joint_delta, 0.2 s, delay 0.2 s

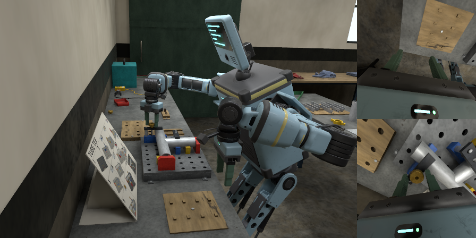R joints 116 43 -86 104 -86 96 -165, 490 -206 146, -1 0 -100, -73 69 0, 44. L joints 150 83 -109 111 -80 105 22, 390 467 215, 0 0 -100, -11 -99 0, 69. Torso joints 433. Base. Camera 742 1139 649, -27 -91 -33, -96 27 4

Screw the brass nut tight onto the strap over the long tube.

R508500488498506490974483 L499500499500500499500500 B500500500
